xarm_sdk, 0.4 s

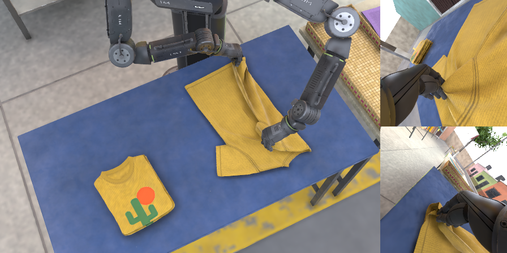R 101 184 825, 5 18 -98, -47 87 14, 0, tips 14 35 105, 18 45 106, 4 43 105, -11 39 103, -23 40 92. L 431 363 837, 13 5 -99, -33 95 0, 0, tips 11 -66 90, 17 -43 101, 5 -29 100, -11 -41 103, -23 -43 92. Base. Camera 1095 270 2268, -42 -12 -90, -20 98 -4
right.set_servo_cartesian([100.5, 184.0, 824.9, 172.0, 7.6, -153.0])
right.set_gripper_position(0)
right.move_thumb(14.2, 35.0, 105.4)
right.move_index(18.5, 45.4, 106.5)
right.move_middle(4.4, 42.9, 105.3)
right.move_ring(-10.9, 38.7, 102.6)
right.move_little(-22.8, 40.0, 91.9)
left.set_servo_cartesian([431.1, 362.8, 836.6, 179.9, 8.1, -161.0])
left.set_gripper_position(0)
left.move_thumb(10.7, -66.4, 89.8)
left.move_index(16.8, -43.3, 101.2)
left.move_middle(4.5, -29.2, 99.7)
left.move_ring(-10.9, -40.9, 102.5)
left.move_little(-23.0, -43.3, 91.9)
base.move(0.0, 0.0, 0.0)

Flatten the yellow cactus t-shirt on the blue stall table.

right.set_servo_cartesian([100.5, 183.8, 824.8, 171.9, 7.5, -153.0])
right.move_thumb(19.9, 79.4, 73.8)
right.move_index(14.7, 17.6, 91.1)
right.move_middle(4.1, 29.9, 97.4)
right.move_ring(-10.9, 38.6, 102.6)
right.move_little(-22.7, 40.0, 91.9)
left.set_servo_cartesian([430.8, 363.5, 836.9, 180.0, 8.0, -161.0])
left.move_thumb(17.2, -73.0, 84.5)
left.move_index(16.8, -33.2, 96.2)
left.move_middle(4.6, -27.1, 98.4)
left.move_ring(-10.9, -40.7, 102.5)
left.move_little(-22.8, -43.9, 91.9)
base.move(0.0, -0.2, 0.0)
